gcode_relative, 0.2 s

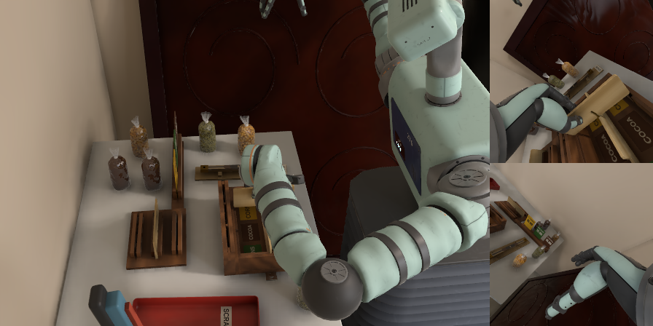R 335 -396 348, 0 0 -100, 100 0 0, 81, tips 13 -10 103, 18 89 104, 3 90 105. L 449 -14 108, 3 -6 -100, -11 99 -6, 0, tips 13 -30 104, 19 -41 105, 3 -44 105. Base. Camera 545 837 923, -7 -76 -65, -100 9 0

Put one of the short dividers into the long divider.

T2 G91 G1 X0.3 Y0.2 Z-6.4 A0.0 B0.0 C0.0 S0.2
